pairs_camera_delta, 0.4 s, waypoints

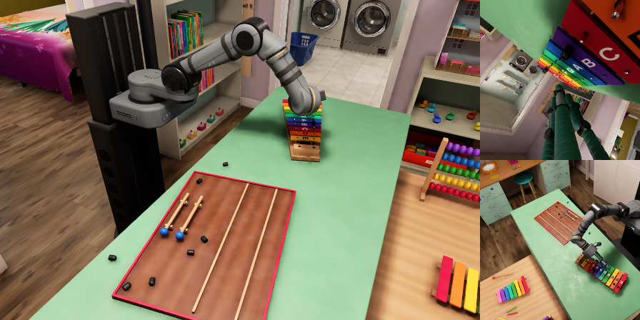R 230 -221 1286, 14 -16 98, -26 95 19, 21. Base. Camera 665, 2 -81 -58

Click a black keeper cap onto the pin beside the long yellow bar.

position x=-97 y=+77 z=-96 rotation rx=-9.9 ry=-3.3 rz=+16.1 | base forward=+0 left=+0 turn_left=+0.0
